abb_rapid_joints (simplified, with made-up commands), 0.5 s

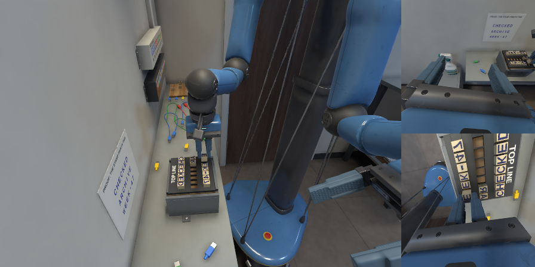R joints -41 19 91 0 -110 152, 428 89 135, 0 0 -100, 93 -36 0, 17. L joints 67 2 119 67 -101 109, 402 455 292, 84 -33 -42, -43 -89 -16, 94. Torso joints 803. Base. Camera 620 515 552, -32 -74 -59, -91 42 -3
T_ROB_R: MoveAbsJ [-41.2,18.6,91.4,0.0,-109.9,152.4], v10, fine, tool0;
T_ROB_R: g_MoveTo 17.2;
T_ROB_L: MoveAbsJ [66.9,1.8,119.0,67.4,-101.0,108.9], v10, fine, tool0;
T_ROB_L: g_MoveTo 94.0;
Set_torso [803.4];
Set_base [0.0,0.0,0.0];

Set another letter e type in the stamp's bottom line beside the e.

T_ROB_R: MoveAbsJ [-41.1,18.0,88.7,0.0,-106.7,152.3], v40, fine, tool0;
T_ROB_R: g_MoveTo 13.2;
Set_base [0.0,-0.1,0.0];
